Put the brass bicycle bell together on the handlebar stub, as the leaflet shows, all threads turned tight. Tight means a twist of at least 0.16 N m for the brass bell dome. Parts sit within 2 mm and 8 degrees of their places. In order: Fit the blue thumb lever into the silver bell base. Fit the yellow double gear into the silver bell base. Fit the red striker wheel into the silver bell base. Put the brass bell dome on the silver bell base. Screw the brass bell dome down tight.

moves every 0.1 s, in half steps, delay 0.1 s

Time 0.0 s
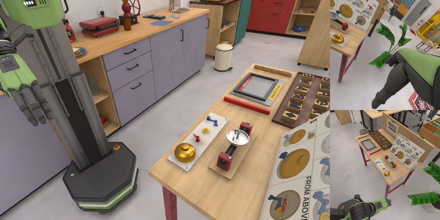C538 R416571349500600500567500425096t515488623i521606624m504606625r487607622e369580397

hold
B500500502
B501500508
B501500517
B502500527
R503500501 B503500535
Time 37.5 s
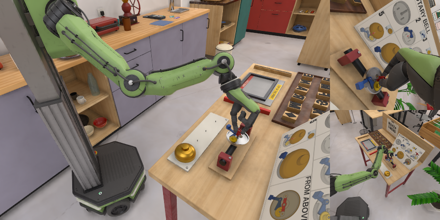C538 R559613362480592467586500449001t516535624i516556626m506545562r490543556e474580388

R499504496516534488500
R498504497513530490500
R499504498508524491500
R499504498507518492500
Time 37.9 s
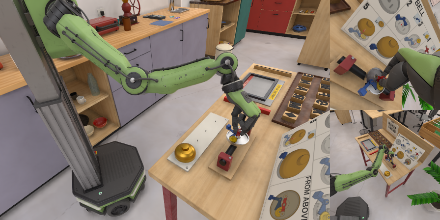C538 R558614362482596481572500431001t516535624i516556626m506545562r490543556e476578389

R499502498507518492500
R499502498507518492500
R499502498507518492500
R499502498507518492500
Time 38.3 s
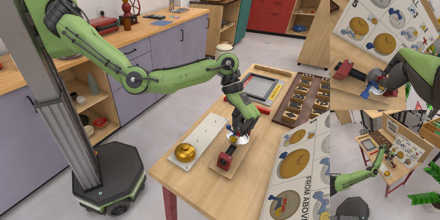C538 R558615362485598487564500423001t516535624i516556626m506545562r490543556e476578389

R499502498507518492500
R497502500506518491500
R497504500506518491500
R497504500504518492500
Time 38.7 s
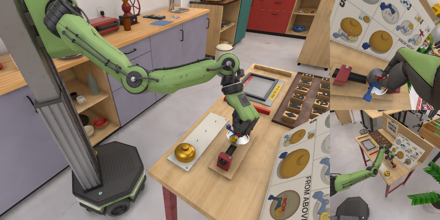C538 R558615361490599494552500415001t516535624i516556626m506545562r490543556e476577389

R499502498506518491500
R500502500504514495500t501512497
hold
hold
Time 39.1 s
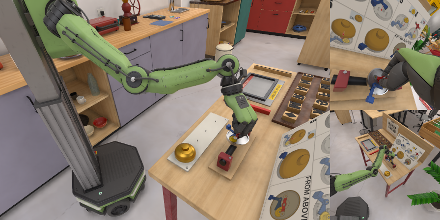C538 R558616361494600497543500410001t516535624i516556625m506545562r490543556e476578389

R500500500500500500500
Rt501510497i502490497
Rt500505499i500495499
Rt500499500i499500500
Rt500498500i499501500
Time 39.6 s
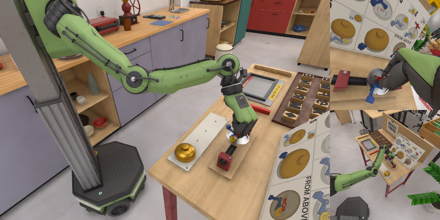C538 R558616361494600498542500409001t516534624i516556626m506545562r490543556e476577389

Rt500497500i500503500
Rt500497500i500504500
Rt500497500
Rt500499500i500504500m500499504r500499504
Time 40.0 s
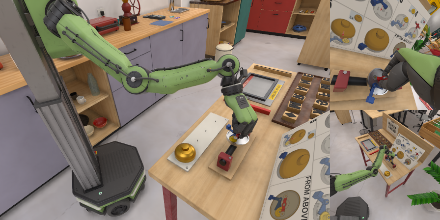C538 R558616361494600498542500409006t516531625i516559626m507545562r490543556e476577389

Rr500498506
Rt500501500m500499508r500497507
Rm500500505r500499505
R500496500m500500504r500500504
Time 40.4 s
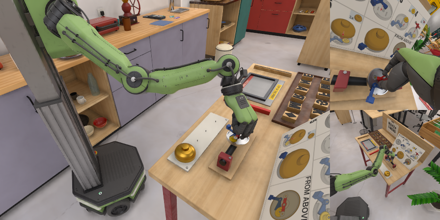C538 R558616361494600498542500409008t516530625i516563626m507544569r490540562e476577389

R498490501m500500502
R493472500497500502500m500500502r500500502
R483454501496498508500m500500502
R466460501492494516500m500500502
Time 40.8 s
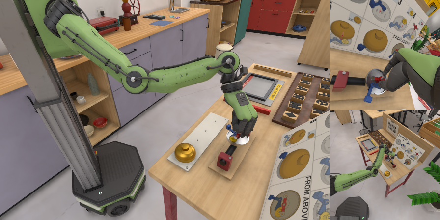C538 R557612361493600497542500409007t516531625i516563626m507544572r490540566e476577389

R448484502488488524500
R437506500485484529500m500500502
R434514500485482529500
R434518500483480528500
